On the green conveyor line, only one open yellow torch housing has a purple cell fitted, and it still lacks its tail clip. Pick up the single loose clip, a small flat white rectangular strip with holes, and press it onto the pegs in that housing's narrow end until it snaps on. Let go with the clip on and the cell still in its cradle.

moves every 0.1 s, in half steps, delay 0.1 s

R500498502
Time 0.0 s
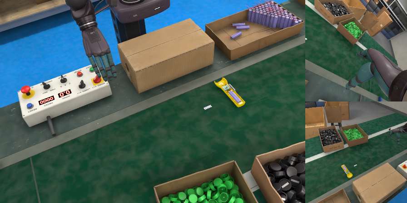C548 R441669444500600500542500409096t515488623i521606624m504606625r487607622l472604602e426595553

R500504502
R502518502e500518498
R502538502e500536498
R502554504e500550500
R500558504e498556500
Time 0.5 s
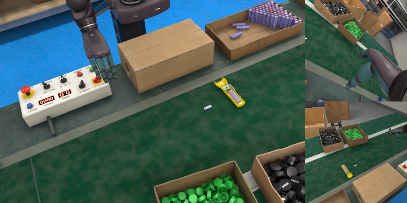C548 R441672444500600500542500409096t515488623i521606624m504606625r487607622l472604602e426597553

R500556504e500556500
R500548502e500554500
R500530502e502542502
hold
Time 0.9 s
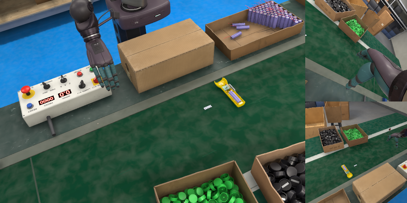C548 R441682444500600500542500409096t515488623i521606624m504606625r487607622l472604602e426607553

hold
hold
hold
hold
Rm500497500
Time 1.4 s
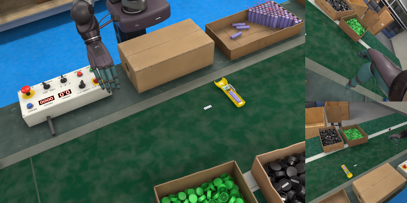C548 R441683444500600500542500409096t515488623i521606624m504606625r487607622l472604602e426610554

Ri498500500m500480498r500487501l500497502
Ri496500500m501453483r500460494l502476507
Ri495500500m502444459r502439468l506444494
Rm502459454r503448451l507438465
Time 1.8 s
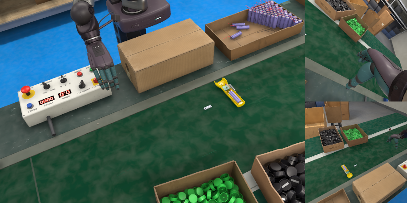C548 R441683444500600500542500409086t515488623i518605624m505572617r487579620l473590608e426610554

Ri498500500m502483466r502474452l505460454
Rr501495473l502489463
Rr500500490l500501487
Rt500502501i499498501m500500499r500500497l500502494
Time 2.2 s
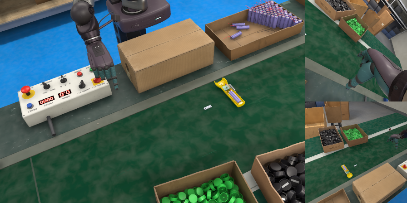C548 R441683444500600500542500409072t515488623i516605624m507543575r490540568l479538563e426610554

R516500499500498500500t500511501i499489501
R536502494498494498500t500512501i500488501
R567504489498490498500t500513501i500488499
R591506484498486496500i500489490
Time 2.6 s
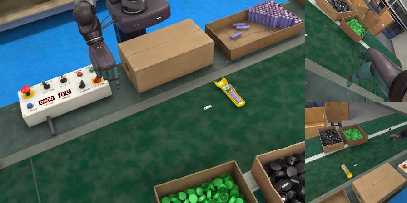C548 R444684444500600500544500410057t515497624i515594625m507543575r490540566l478539559e426610553

R611508481498484498500t500504499i501486482
R621512480498482498500t500501497i501489484
R627516480498482500500t500504494i500497493
R629520482498480500500t500510486i500498498
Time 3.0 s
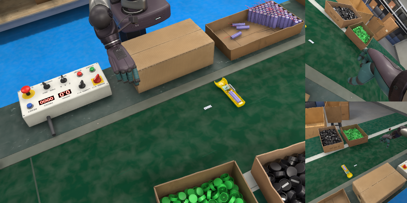C548 R462686440502600499552499415041t515504624i516578608m506543575r490540566l478539559e430612548

R629524482496480502500t500511484
R629528484496478502500t500509490i500500499
R629530484496478504500t500504501i501493498m500500498r500500499l501500499
R627534486496478504500t500501498i500499500m499500500r500501500l501500500
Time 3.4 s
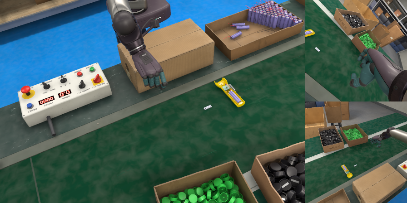C548 R484690437501600498562498421029t516516609i516577608m506543575r490540566l478539559e438616541

R627538488494478504500t500501499i501496499m500500499
R625542488494476506500t500496498i500503501m500500501r500500501
R625544490494476506500t500497500
R623548492492474506500t500500498i499503501
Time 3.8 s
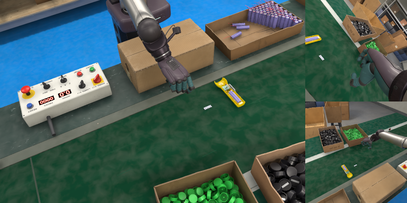C548 R507697434498600495573498432029t516515609i517575607m506543574r490540566l479539559e450624531

R622552494492474506500t500502497
R620554496492474508500
R618558497492474508500
R616562497490474508500
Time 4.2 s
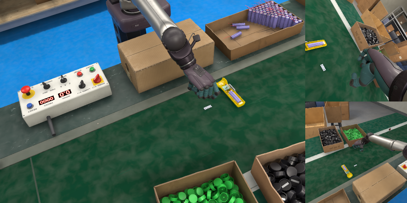C548 R527706433495599490582499443028t516517607i516576608m506543574r490540566l479539559e461633524

R614564499490472506500
R612566501490472506500
R598560503492476506500
R582552504492480504500
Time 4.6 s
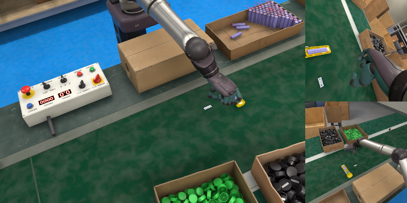C548 R546717432493599484590500457028t516517607i516576608m506543574r490540566l479539559e473646520

R560540503494484504500
R544530504494488502500
R528518503496492502500
hold
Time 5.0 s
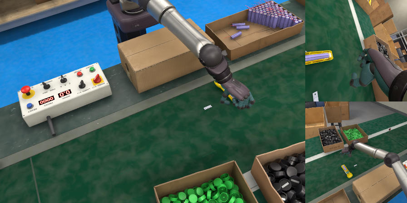C548 R555723433492598481593500464028t516517607i516576608m506543574r490540566l479539559e479652519

R504502502
hold
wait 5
R496496502
hold
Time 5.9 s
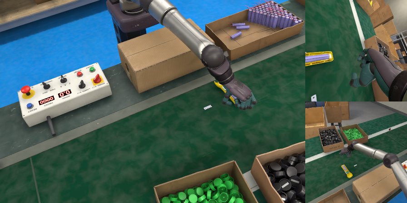C548 R556724433492598480594500465028t516517607i516576608m506543574r490540566l479539559e480654519

R496496502
hold
hold
R494498504498492500500
R490500508498484500500
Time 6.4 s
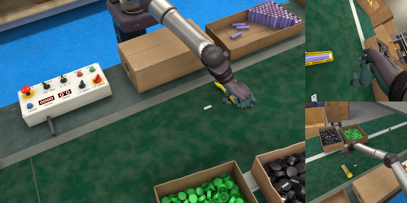C548 R556724433492598480594500465028t516517607i516576608m506543574r490540566l479539559e480653519

R481502513496474500500
R477504519494466498500
R469506523492460498500
R467508527492456498500
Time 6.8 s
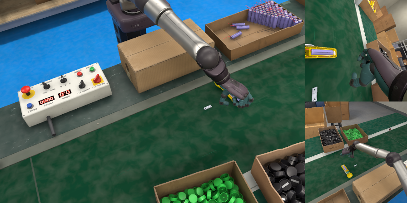C548 R553724435496597477598499479028t516517607i516576608m506543574r490540566l479539559e476653517

R461514528492454500500
R459518530492454500500
R456522534492454500500
R454524534494454500500
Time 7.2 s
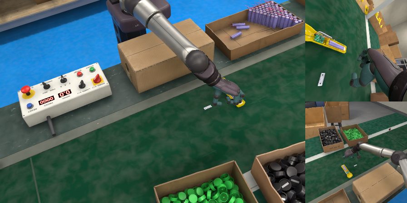C548 R547727439503596472600499506028t516517607i516576608m506543574r490540566l479539559e466653515

R452526536494454500500
R450530536494456500500
R450534538494460500500
R452536536494468500500
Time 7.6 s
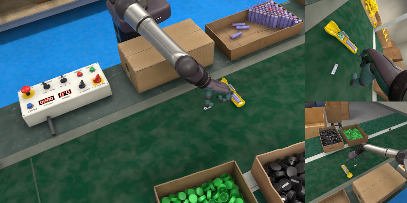C548 R540731444511595469595499531028t516517607i516576608m506543574r490540566l479539559e456655513

R458538532496480500500
R467536525
R475534519
R481526515
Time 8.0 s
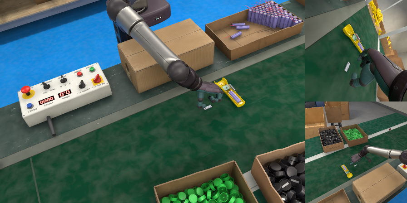C548 R533738449514594469591500542028t516517607i516576608m506543574r490540566l479539559e447657513

R487516511
hold
R498502504
hold
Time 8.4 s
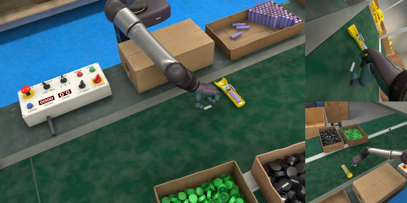C548 R531741450514594469591500542028t516517607i516576608m506543574r490540566l479539559e446658513

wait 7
R500502502
R500506504
R498510504
R498512504
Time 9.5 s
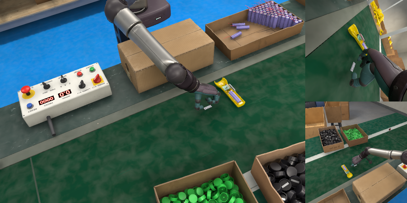C548 R531741451514594469591500542028t516517607i516576608m506543574r490540566l479539559e446658513

R498512504
R500510502
R500510502
R500510500
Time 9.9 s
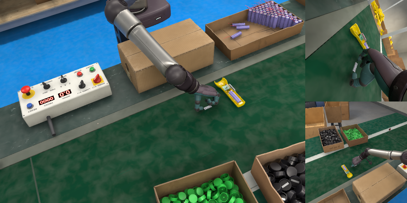C548 R531744451514594469591500542028t516517607i516576608m506543574r490540566l479539559e445659512

R498510502
R498512502
R498498502
hold
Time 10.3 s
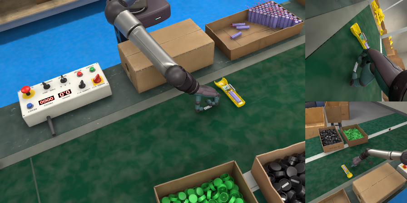C548 R531744451515594469591500542028t516517606i516576607m506543574r490540566l479539559e445660512

Rt501500500
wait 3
Rt500505500i500495500
hold
hold
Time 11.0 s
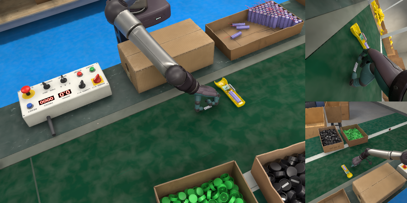C548 R531744451514594469591500542025t516519607i516575608m506543574r490540566l479539559e445660512

Ri501495500
Rt501501500i501495500
Rt500501500
Rt500496500i501495500
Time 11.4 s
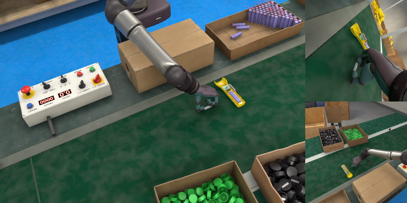C548 R531744451514594469591500542019t517522607i517570607m506543574r490540566l479539559e445660512

Ri500495501
hold
Ri500495501
Ri501495500
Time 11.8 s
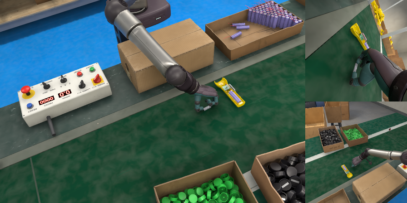C548 R531744451514594469591500542020t516519607i518564608m506543574r490540566l479539559e445659512

Ri501495500
Rt500503500i500498499m500500499r500500499
R498504500t500504499m500500497r500500497l500500498
hold
Rm500500497r500500497l500500497
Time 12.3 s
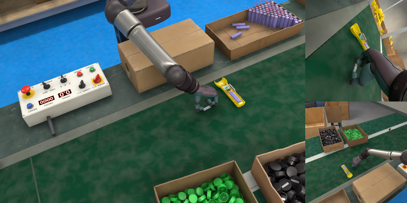C548 R531744451514594469591500542019t517519607i518564608m506543573r490540565l479539558e445659512

R500502502m500500497r500501498
hold
hold
R500496502t500501499m500500499r500501498l500501499
R502490502
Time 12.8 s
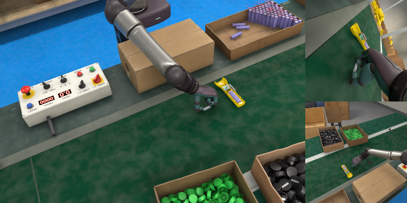C548 R531744451514594469591500542019t517520607i517564608m506543569r490541562l479540556e445659512

R510482502
R520474501t499501499i501496498
R532466501
R546462502
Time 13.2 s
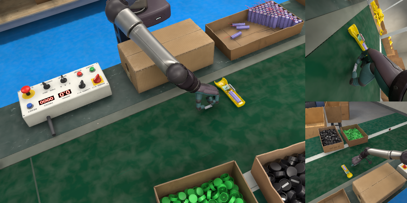C548 R534740451514594469591500542019t517520606i518564608m506543569r490541560l478540555e447658513

R562464503
R578470502500498498500
R588478500
R592484502500496500500
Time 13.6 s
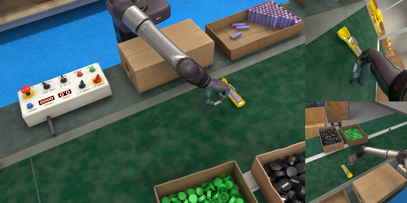C548 R546735451515594469591500542019t516520606i518564608m506543569r490541560l478540555e456658513

R588492502500496500500
R582498502
R566504501
R552506502
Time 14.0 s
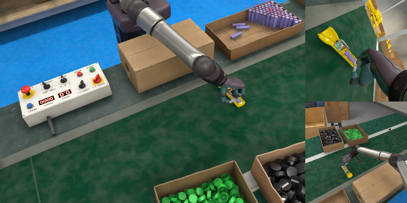C548 R558735451515594470590500544019t516520606i518564608m506543569r490541560l478540555e467661513

R538506502
R528506501
R516502501
hold
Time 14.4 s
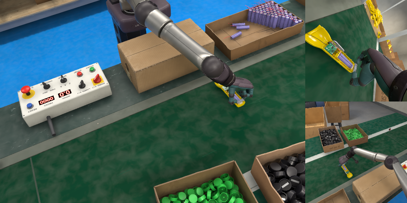C548 R565736451515594470590500544019t516520606i518564608m506543569r490541560l478540555e474665514

hold
R500498502
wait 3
R498502504
R500506506500498500500
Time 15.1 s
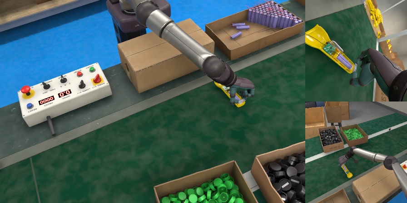C548 R566736451515594469590500544019t516520606i518564608m506543569r490541560l478540555e475666514

R500510506
R500512504
R498510502
R498508502
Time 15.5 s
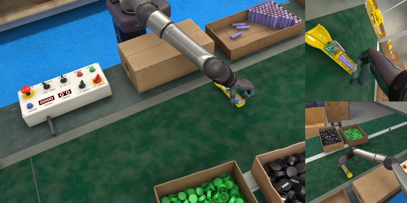C548 R566738452516594470589500545019t516520606i518564608m506543569r490541560l478540555e476667514

R498504502
R498504502
hold
hold
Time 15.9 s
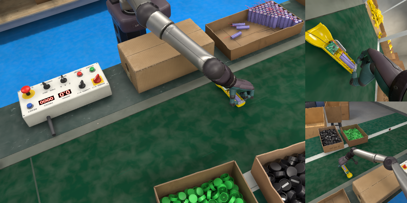C548 R566739452516594469589500545019t516520606i518564608m506543569r490541560l478540555e476667514

R498500502t500501500i500498499
Rt500500501i500499500
R498498502t499498500i500502500
R498496502t498496501i500505500
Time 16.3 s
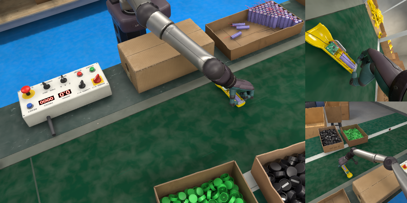C548 R566739452515594470589500545019t517519607i518564608m506543569r490541560l478540555e476667514

Rt498491506i499515500m500500501r500500501l500500501
Rt499495503i498512500m500500503r500500502l500499502
R498496500t501501499m500500504l501499503
R500494500t501504496m500500504r500500502l501499503
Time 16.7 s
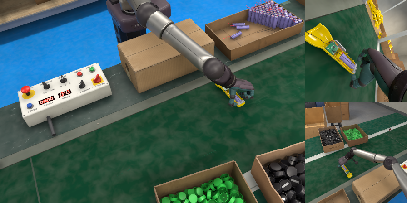C548 R566739452515594470589500545033t515513611i516577608m506543570r490541562l478540556e475667514

R500492502r500500502
R500488502m500500502r500500502
R498486502l500500501
R496488502r500499501
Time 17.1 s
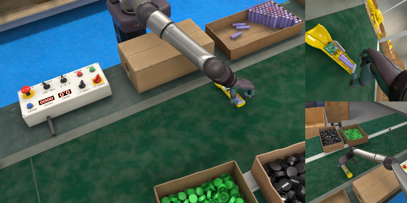C548 R566737452516594470589500545029t516516607i516577608m506543574r490541564l479539559e476666514

R498492502r500499501
hold
Rr500500501
R498498502r500500501
hold
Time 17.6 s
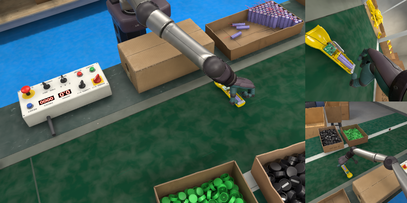C548 R566737452516594470589500545029t516516607i516577608m506543574r490540566l479539560e475666514

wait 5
R492498498t502513500i502488500
R488500495
R488500493i502488500
hold
